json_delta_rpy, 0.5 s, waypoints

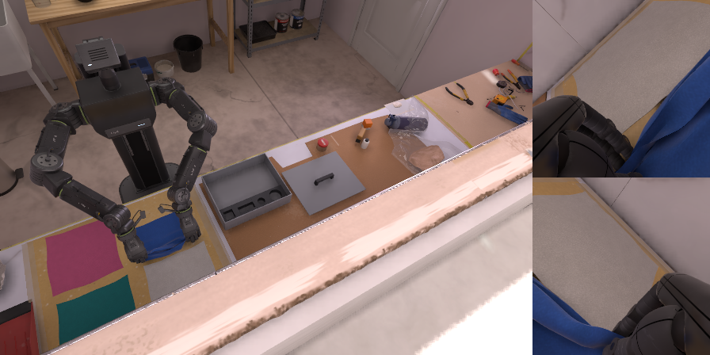R 695 -105 51, 1 3 -100, 99 11 2, 0, tips 11 32 106, 14 43 105, 2 42 107, -11 38 102, -23 40 92. L 676 67 15, 2 -4 -100, -100 0 -2, 10, tips 13 -25 105, 18 -47 106, 3 -48 106, -10 -49 103, -23 -52 92. Base. Camera 1249 38 1248, -47 31 -83, 45 89 7

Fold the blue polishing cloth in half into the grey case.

{"right": {"position": {"x": 0.2, "y": 0.0, "z": -0.1}, "thumb": {"thumb_x": 3.2, "thumb_y": 22.3, "thumb_z": -8.1}, "index": {"index_x": 2.1, "index_y": -12.2, "index_z": -4.7}, "middle": {"middle_x": 1.6, "middle_y": -8.0, "middle_z": -4.0}, "ring": {"ring_x": 0.0, "ring_y": -0.1, "ring_z": 0.0}, "little": {"little_x": 0.1, "little_y": 0.0, "little_z": 0.0}}, "left": {"position": {"x": 0.3, "y": 0.1, "z": -0.9}, "rotation": {"roll": 0.0, "pitch": -0.1, "yaw": 0.0}, "grip": 0.00, "thumb": {"thumb_x": 0.0, "thumb_y": -8.4, "thumb_z": -0.2}, "index": {"index_x": -0.8, "index_y": 8.7, "index_z": -0.9}, "middle": {"middle_x": -0.1, "middle_y": 10.2, "middle_z": -0.7}, "ring": {"ring_x": 0.0, "ring_y": 9.7, "ring_z": -0.9}, "little": {"little_x": -0.3, "little_y": 9.8, "little_z": 0.1}}}
